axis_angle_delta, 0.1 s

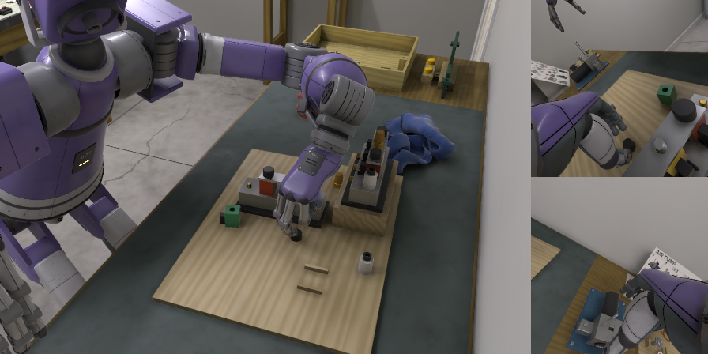R 416 -375 248, 0 0 -100, 100 0 0, 96, tips 15 -12 123, 21 106 124, 4 106 125, -13 107 122. L 487 83 49, 0 0 -100, 9 100 0, 29, tips 15 -24 124, 24 -68 125, 7 -69 125, -10 -40 66. Base. Camera 790 -486 603, -44 68 -58, 84 55 0

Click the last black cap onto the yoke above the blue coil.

left position: 0.0 -0.1 -0.9; gripper: 2.9; thumb: 0.0 0.0 0.0; index: 0.0 0.0 0.0; middle: 0.0 0.0 0.0; ring: 0.0 0.0 0.0
base: 0.0 0.0 0.0
